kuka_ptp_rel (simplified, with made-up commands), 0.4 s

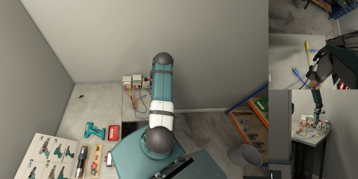R joints 35 65 84 51 133, 465 -271 81, 34 30 -89, -93 -5 -37, 10, tips 17 29 106, 18 64 107, 6 44 74. Torso joints 886. Base. Camera 5 138 950, 53 -28 -80, -47 -88 0

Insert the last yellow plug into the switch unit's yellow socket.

PTP_REL {A1 4.22, A2 11.36, A3 -14.61, A4 21.17, A5 13.86}
